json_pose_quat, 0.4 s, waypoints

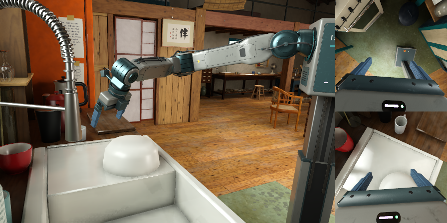R 408 -828 1129, -16 -46 -87, -97 25 5, 110. L 451 377 1352, 0 0 -100, 0 -100 0, 110. Camera 1143 -341 1373, -92 -32 -24, -33 94 4
{"right": {"position": [0.408, -0.828, 1.129], "rotation": [0.212, 0.596, -0.763, 0.134], "gripper": 0.110}, "left": {"position": [0.451, 0.377, 1.352], "rotation": [0.001, -1.000, 0.000, 0.001], "gripper": 0.110}}

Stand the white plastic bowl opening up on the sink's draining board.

{"right": {"position": [0.350, -0.843, 1.101], "rotation": [0.122, 0.368, -0.920, -0.057]}, "left": {"position": [0.451, 0.378, 1.351], "rotation": [0.001, -1.000, 0.000, 0.000]}}
